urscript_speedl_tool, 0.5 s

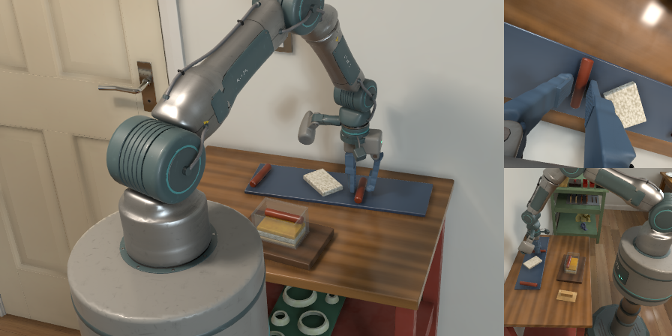R 172 1133 1664, 0 100 -1, -97 0 26, 26. Camera 1165, -4 54 84, 100 7 0

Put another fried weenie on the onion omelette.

speedl(in_tool([0.001, -0.006, 0.011, 0.00, 0.01, 0.00]), a=5)
rq_move(212)
